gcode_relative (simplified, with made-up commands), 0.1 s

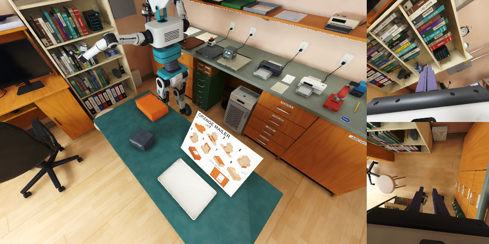R 472 -55 280, 6 21 -98, -2 -98 -21, 30. L 388 664 284, 94 -30 -14, 2 -39 92, 0. Base. Camera -1287 875 920, 50 -40 -77, -64 -77 -2

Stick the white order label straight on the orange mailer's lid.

T2 G91 G1 X0.0 Y0.0 Z0.0 A0.0 B0.0 C0.0 S0.0
M100 (base) 27.4 -0.3 0.3
